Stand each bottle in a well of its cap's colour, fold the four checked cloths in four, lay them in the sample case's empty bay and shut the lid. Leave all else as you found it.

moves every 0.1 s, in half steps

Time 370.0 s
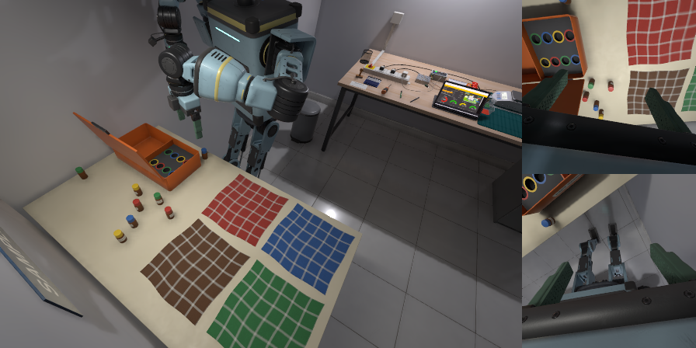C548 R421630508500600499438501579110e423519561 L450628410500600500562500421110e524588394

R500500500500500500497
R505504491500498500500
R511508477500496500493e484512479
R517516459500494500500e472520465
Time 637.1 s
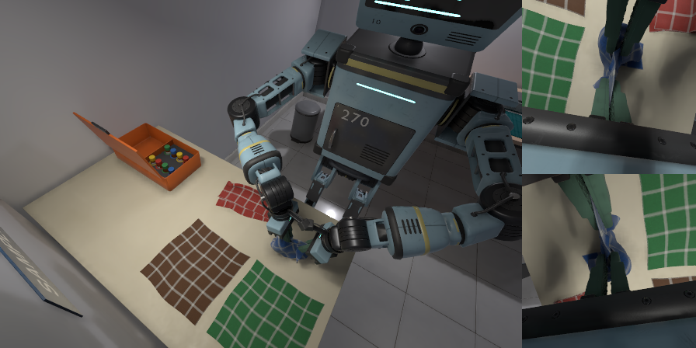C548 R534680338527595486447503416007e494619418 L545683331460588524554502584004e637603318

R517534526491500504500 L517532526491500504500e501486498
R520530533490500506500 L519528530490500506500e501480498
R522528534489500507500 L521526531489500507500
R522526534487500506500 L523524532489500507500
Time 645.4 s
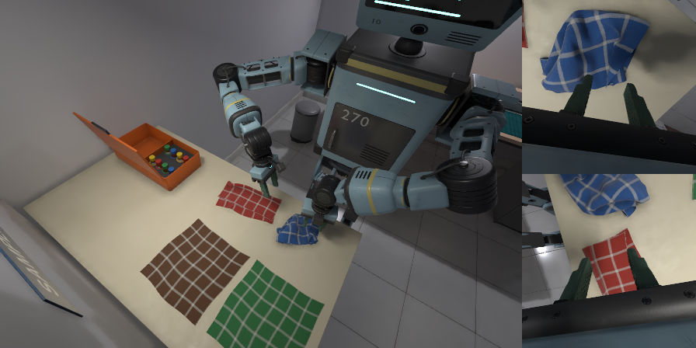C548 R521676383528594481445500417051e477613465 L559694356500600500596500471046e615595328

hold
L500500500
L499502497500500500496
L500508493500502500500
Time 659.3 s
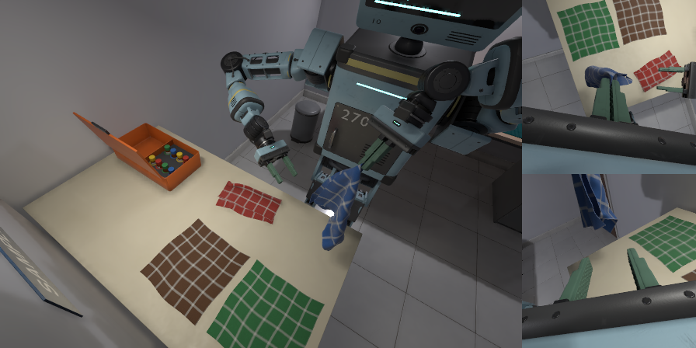C548 R532651377551531419415501447051e482613492 L567601344455586477455500589002e664534340

hold
hold
hold
hold
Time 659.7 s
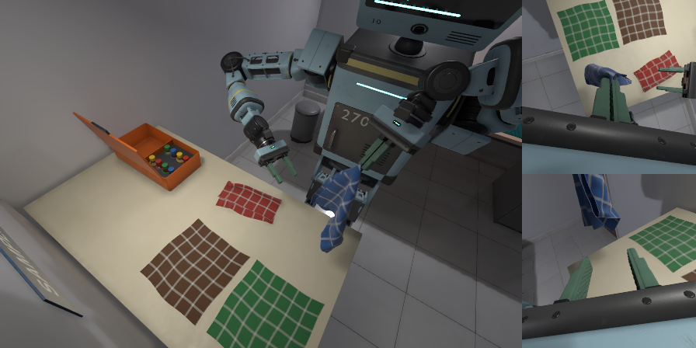C548 R532651377551531419415501447051e482614492 L567601344455586477455500589002e664534340

hold
hold
hold
hold
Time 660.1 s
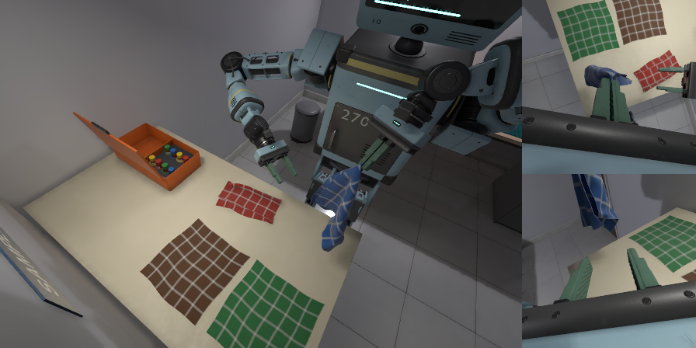C548 R532651377551531419415501447051e482614492 L567601344455586477455500589002e664534340

hold
hold
hold
hold
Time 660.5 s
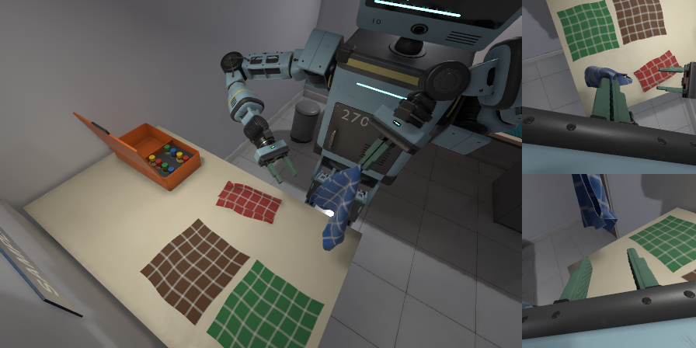C548 R532651377551531419415501447051e482614492 L567601344455586477455500589002e664534340

hold
hold
hold
L500500500503506499500
L499500502505514499500
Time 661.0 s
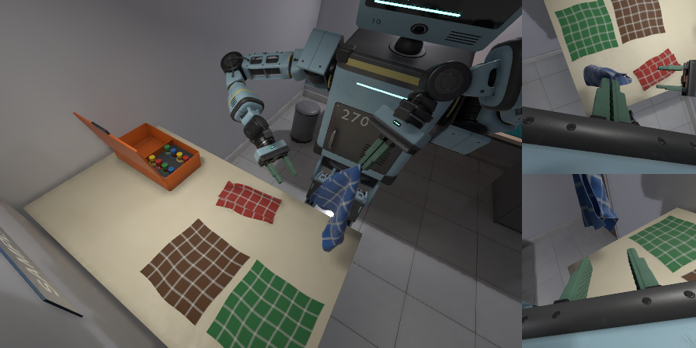C548 R532651377551531419415501447051e482614492 L567601344455587479458499591002e664535340

L497502501508520498500
L497502501511526497500
L499500502512530495500
L498500503512532495500
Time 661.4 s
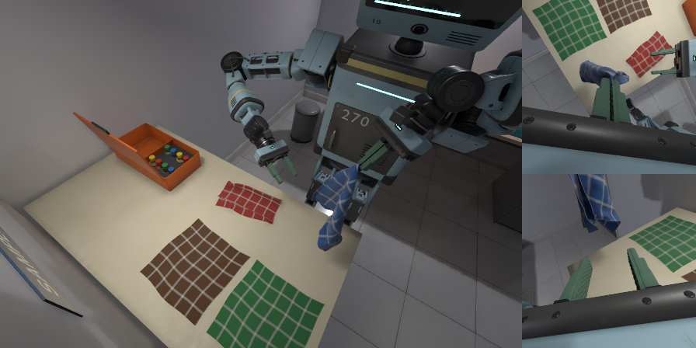C548 R532651377551531419415501447051e482614492 L566601344455589495476493597002e666542333

L498500503514532496500
L497502505514532496500
L498502503513532498500
L498502503513532498500
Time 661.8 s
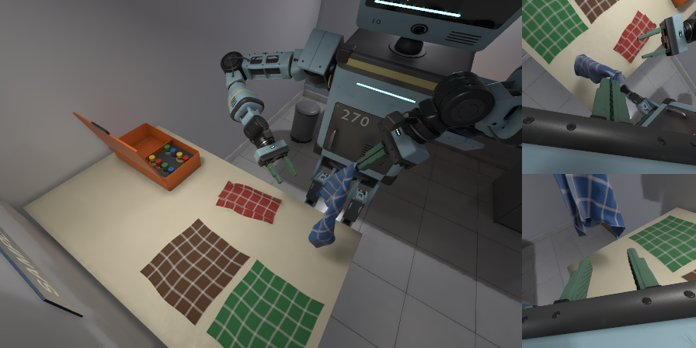C548 R532651377551531419415501447051e482613492 L566602345458590515500484599002e665550326

L501500503512532495500
L501500503512532495500
L500500504512532495500
L501500503512532495500
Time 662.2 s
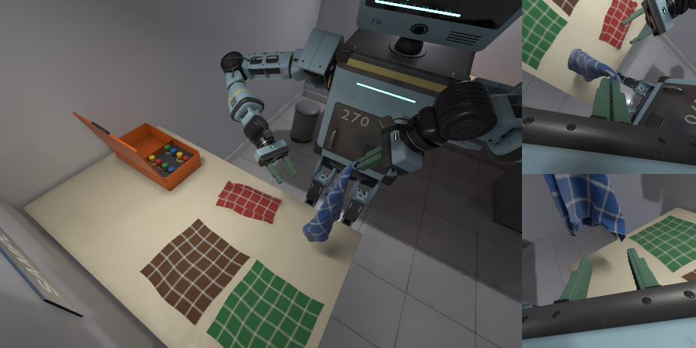C548 R532651377551531419415501447051e482613492 L566601346467589532522475594002e661557322

L501500503514532496500e473520491
L501500503514532496500
L502500501512532495500
L502500501512532495500
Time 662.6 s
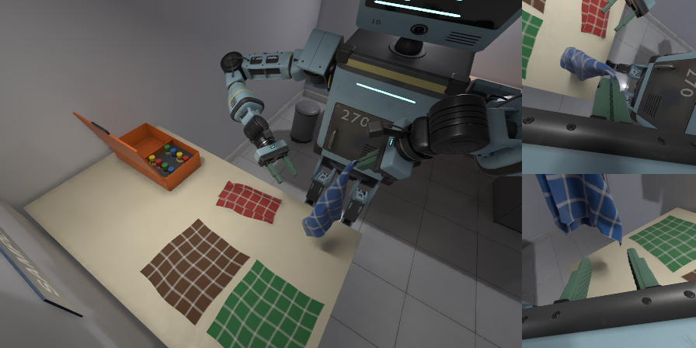C548 R532651377551531419415501447051e482614492 L566601346479586547543465583002e655562320

L502500501512532495500
L502500501512532495500
L503500502514532496500
L504500500514532496500
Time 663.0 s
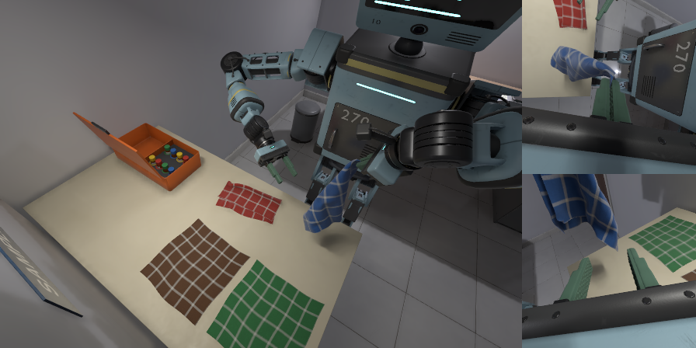C548 R532651377551531419415501447051e482613492 L567601346494581558560457567002e647567320

L503498499512530495500
L503498499511530497500
L503500499509526496500
L503500499509520496500
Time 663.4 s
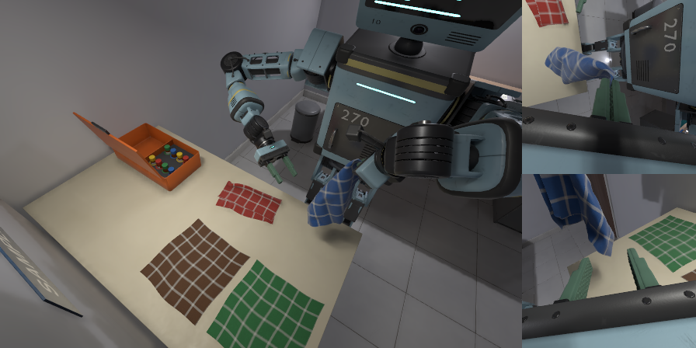C548 R532651377551531419415501447051e482613492 L567601346509576564571450550002e639571321

L502500501506516497500
L500500500503512499500
L500498500
L500500500500502500500
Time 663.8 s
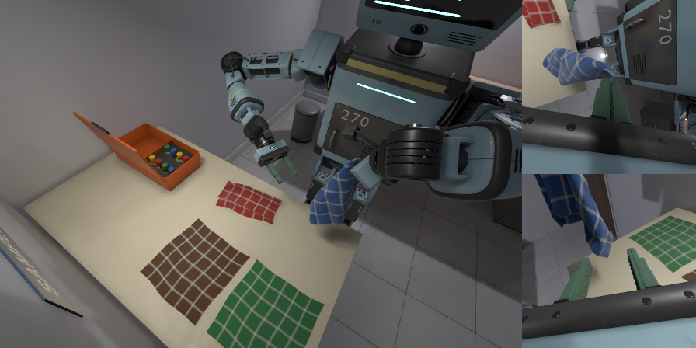C548 R532651377551531419415501447051e482613492 L567601346514575565574449544002e635572322

hold
hold
hold
hold
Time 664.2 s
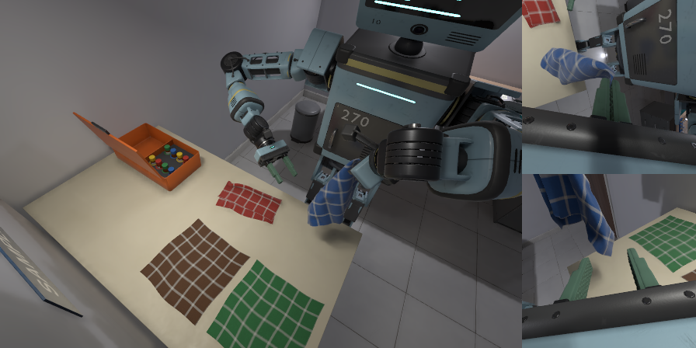C548 R532651377551531419415501447051e482614492 L567601346514575565574449544002e635572322

hold
hold
hold
hold
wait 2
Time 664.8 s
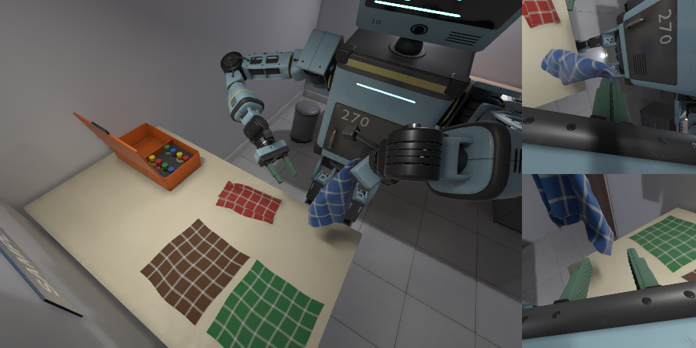C548 R532651377551531419415501447051e482614492 L567601346514575565574449544002e635572322

hold
hold
hold
hold
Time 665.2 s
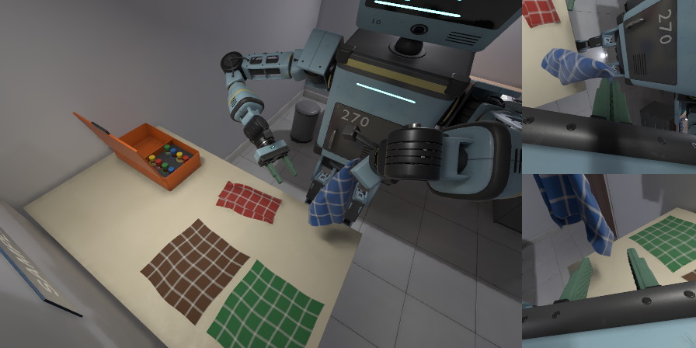C548 R532651377551531419415501447051e482614492 L567601346514575565574449544002e635572322

hold
hold
hold
R514498496500494500497
R528496491498486499500
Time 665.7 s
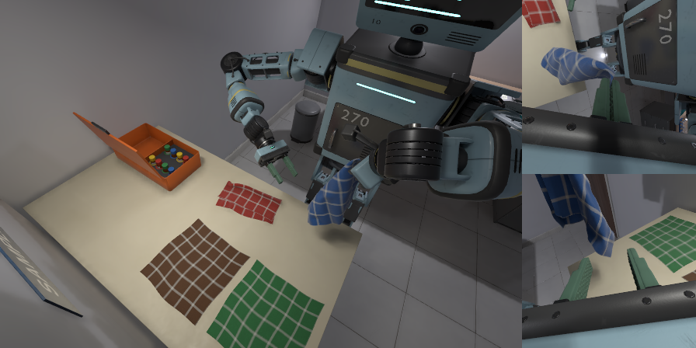C548 R533650377552531420416501446050e482614492 L567601346514575565574449544002e635572322

R545494487496478495496
R556494487494474494495
R562492485494472494500
R562492485494470494500e501536447
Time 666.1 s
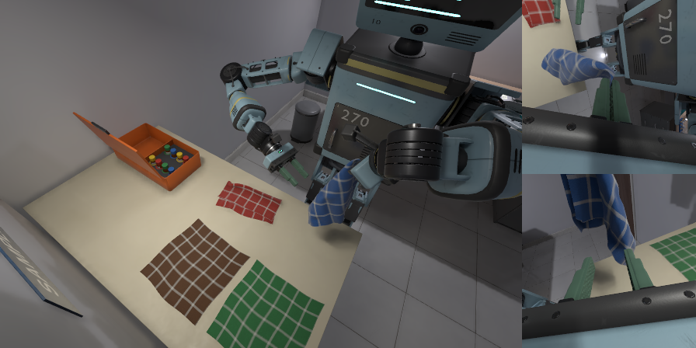C548 R545649374567526430428501431043e482622484 L567601346514575565574449544002e635572322

R555492489496472495500
R546492490496478495497
R534496494498484496500
R523498497497488498500
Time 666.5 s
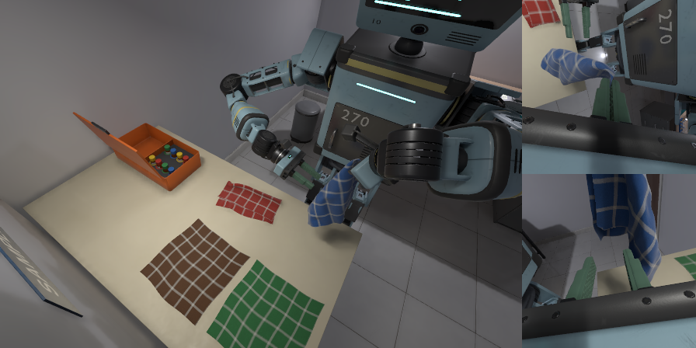C548 R555648371579521442440501420040e482628475 L567601346514575565574449544002e635572322

R513498498
hold
hold
hold
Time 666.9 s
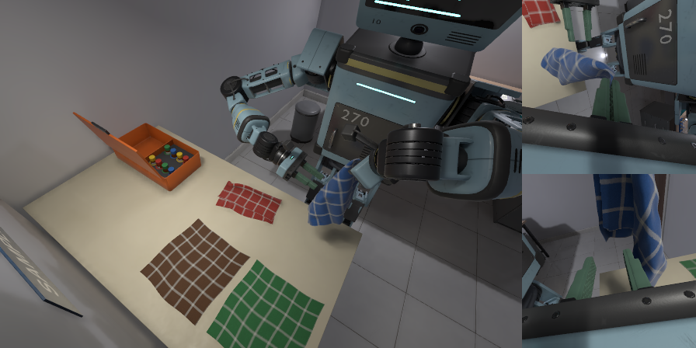C548 R556647371580520444443500418040e483629473 L567601346514575565574449544002e635572322

hold
hold
R501500498
R506504497
R516508493499502497496
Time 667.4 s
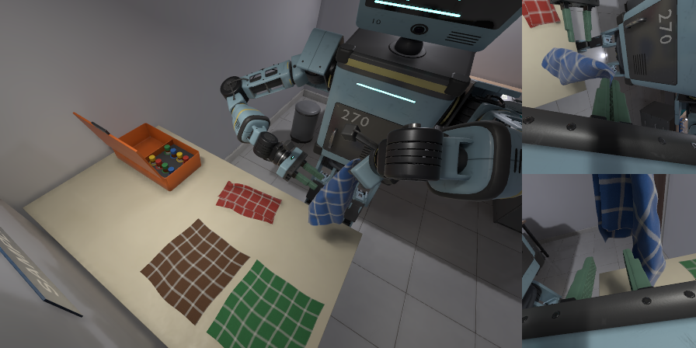C548 R557648371580520444443500418040e483630473 L567601346514575565574449544002e635572322

R527512490497502494500
R536514486495502492497
R539512481495502492500
R540512479495502492497
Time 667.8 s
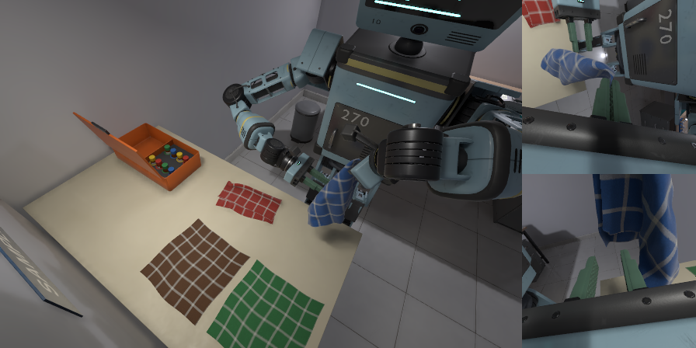C548 R564650368580515442441501419033e486636469 L567601346514575565574449544002e635572322

R540512479495504492500e518532473
R541508478494504494500e517528471
R539506474495502497500e514520464
R536506475e510510459
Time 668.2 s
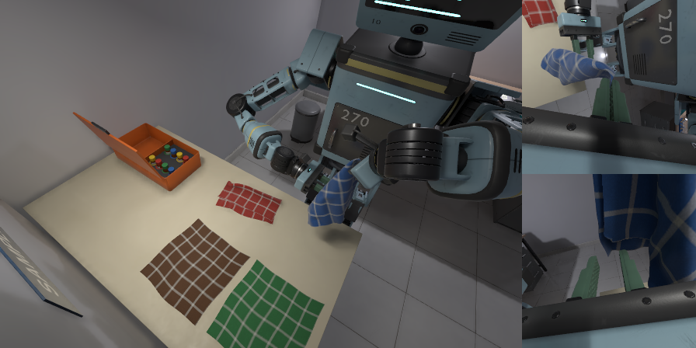C548 R573652363580509440440500420030e490642462 L567601346514575565574449544002e635572322

R529504478e506504462
R525502482e503500467
R518502485e504498474
R512500491e501498482
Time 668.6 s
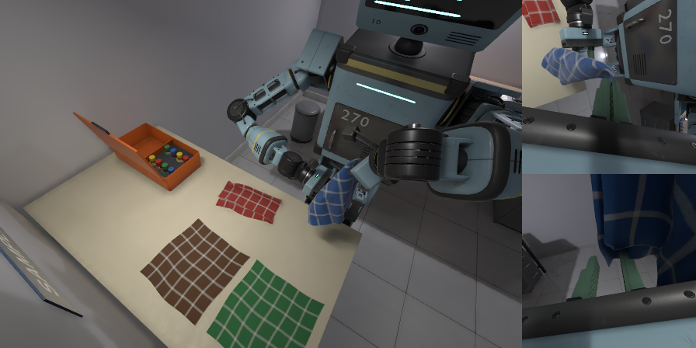C548 R578653358580509440440500420030e491643455 L567601346514575565574449544002e635572322

R508500495e501498491
hold
hold
L500500500
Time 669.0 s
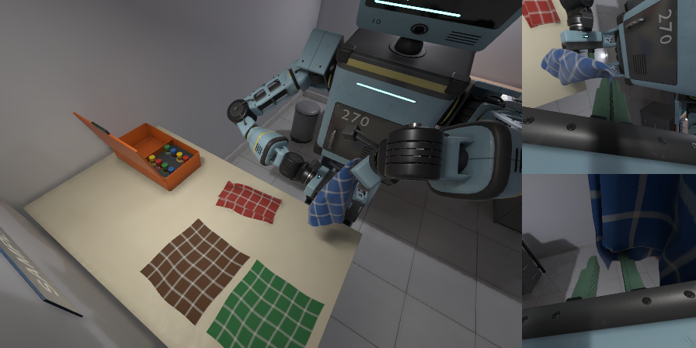C548 R579653358579509440440500420030e491643454 L567601346514575565574449544002e635572322

hold
hold
hold
hold
hold
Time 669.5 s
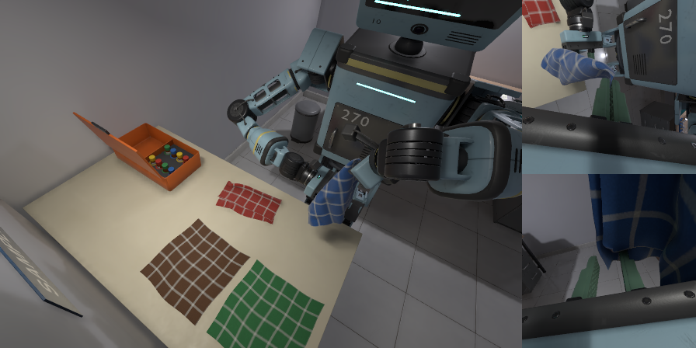C548 R579653358579509440440500420030e491643454 L568601346514575565574449544002e635572322

R500500500500500500470
hold
hold
hold
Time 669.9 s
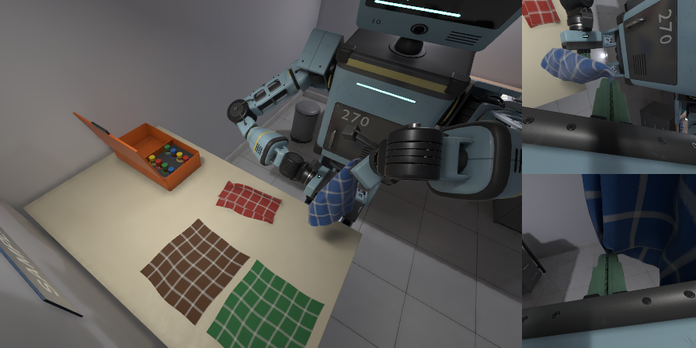C548 R579653358579509440440500420002e491643454 L568601346514575565574449544002e635572322

hold
hold
hold
hold
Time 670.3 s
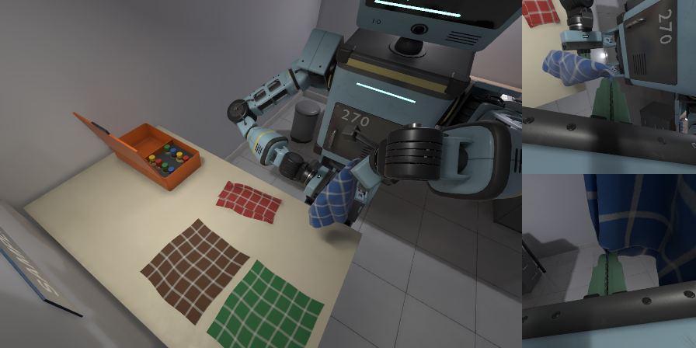C548 R579653358579509440440500420002e491643454 L568601346514575565574449544002e635572322

hold
hold
hold
hold
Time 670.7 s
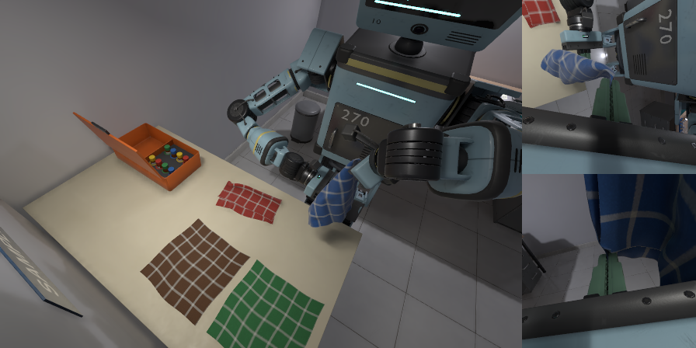C548 R579653358579509440440500420002e491643454 L568601346514575565574449544002e635572322

hold
hold
hold
hold
